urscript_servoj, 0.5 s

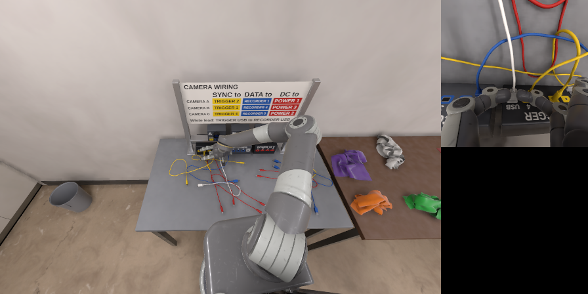R joints 38 82 52 102 -130 46 -17, 682 57 50, 40 7 -91, 4 99 10, 8, tips 0 -18 158, 30 119 162, 0 13 160, -30 126 155. Torso joints 928. Base. Camera 14 146 990, 61 -9 -79, -14 -99 0
servoj([0.6617, 1.4267, 0.9152, 1.7728, -2.2685, 0.8002, -0.2969])
rq_move(241)
set_thumb([0.000, -0.018, 0.158])
set_index([0.030, 0.119, 0.162])
set_middle([0.000, 0.013, 0.160])
set_ring([-0.030, 0.126, 0.155])
set_torso([0.928])
set_base([0.000, 0.000, 0.0000])

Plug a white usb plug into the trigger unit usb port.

servoj([0.6560, 1.4302, 0.9225, 1.7387, -2.2266, 0.7893, -0.3480])
rq_move(255)
set_thumb([0.000, 0.000, 0.147])
set_index([0.030, 0.122, 0.160])
set_middle([0.000, -0.014, 0.141])
set_ring([-0.030, 0.126, 0.156])
set_torso([0.925])
